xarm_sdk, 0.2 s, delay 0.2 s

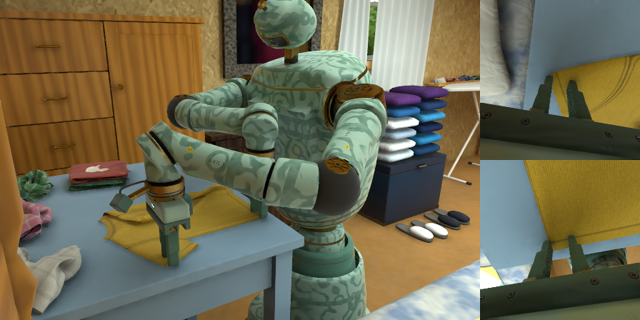R 333 152 838, 0 -2 -100, 1 -100 2, 26. L 579 227 834, 0 0 -100, 0 -100 0, 23. Base. Camera 754 806 1204, -47 -83 -30, -87 50 -1
right.set_servo_cartesian([332.6, 151.9, 838.3, 178.9, 0.2, 0.6])
right.set_gripper_position(198)
left.set_servo_cartesian([579.2, 226.5, 834.5, -179.8, -0.1, 0.1])
left.set_gripper_position(181)
base.move(0.0, 0.0, 0.0)

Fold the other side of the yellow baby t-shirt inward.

right.set_servo_cartesian([332.6, 148.2, 832.7, 178.9, 0.3, 0.6])
right.set_gripper_position(155)
left.set_servo_cartesian([578.6, 223.1, 830.7, -179.7, 0.1, 0.2])
left.set_gripper_position(164)
